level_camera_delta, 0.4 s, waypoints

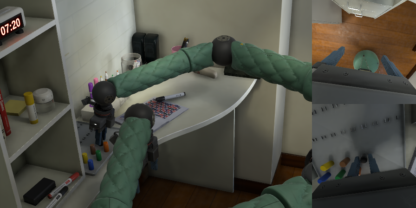R -277 987 1524, -19 98 8, 39 0 92, 26. L -93 903 1168, 0 100 0, 45 0 90, 110. Base. Camera 1768, -3 49 87, 100 7 0

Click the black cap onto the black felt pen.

R500494500500500500474 L500500500500500500500 B500500500
